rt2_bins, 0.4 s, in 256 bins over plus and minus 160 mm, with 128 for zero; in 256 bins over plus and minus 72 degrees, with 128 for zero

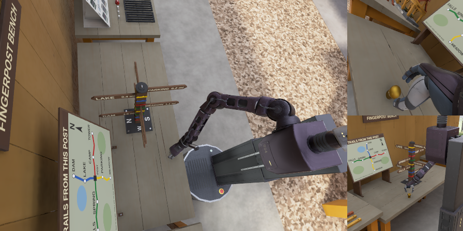R 414 -140 70, 0 0 -100, 86 51 0, 47, tips 13 9 105, 20 69 105, 5 69 106, -8 34 56, -18 33 50. Base. Camera 710 31 1303, -25 -32 -91, -96 19 20

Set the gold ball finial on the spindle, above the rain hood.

0 128 128 105 127 128 128 128 128 134 128 128 123 128 128 123 128 128 128 128 128 128 128 128 128 128
